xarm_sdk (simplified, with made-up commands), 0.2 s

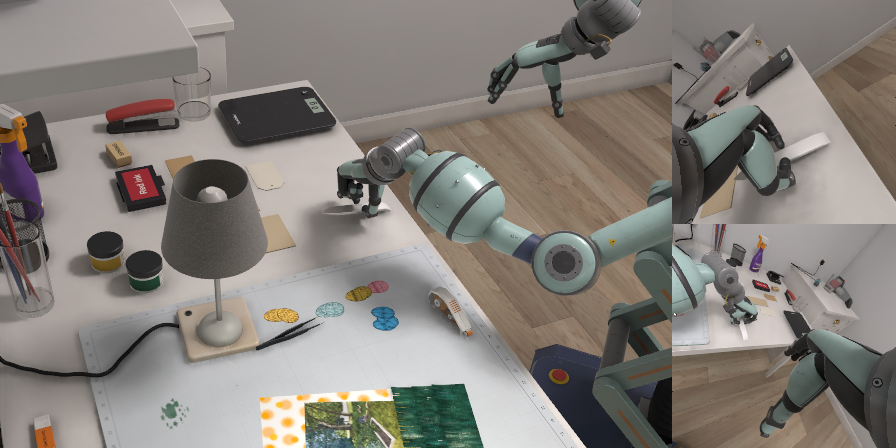R 451 43 220, 0 0 -100, 100 0 0, 96, tips 15 -12 123, 21 106 124, 4 106 125, -13 107 122. L 690 210 20, 4 5 -100, -82 57 -1, 8, tips 17 -30 107, 18 -62 108, 6 -45 63, -11 -43 56. Camera 295 1382 984, 27 -73 -63, -92 -38 4
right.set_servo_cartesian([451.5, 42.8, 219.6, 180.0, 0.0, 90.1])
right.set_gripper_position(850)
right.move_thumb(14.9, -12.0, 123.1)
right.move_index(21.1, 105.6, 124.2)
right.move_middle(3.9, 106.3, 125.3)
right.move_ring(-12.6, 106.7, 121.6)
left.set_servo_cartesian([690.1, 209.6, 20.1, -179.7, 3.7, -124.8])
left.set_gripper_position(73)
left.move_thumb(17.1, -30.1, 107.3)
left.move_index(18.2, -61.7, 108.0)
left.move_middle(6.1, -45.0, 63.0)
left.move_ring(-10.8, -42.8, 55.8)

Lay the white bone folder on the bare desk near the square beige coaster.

right.set_servo_cartesian([451.4, 43.1, 219.6, 179.9, 0.0, 90.1])
left.set_servo_cartesian([691.7, 204.1, -1.8, -179.5, 3.7, -124.7])
left.set_gripper_position(0)
left.move_thumb(17.2, -37.5, 103.4)
left.move_index(19.9, -53.3, 103.9)
left.move_middle(6.1, -45.1, 62.9)
left.move_ring(-10.6, -42.5, 56.2)
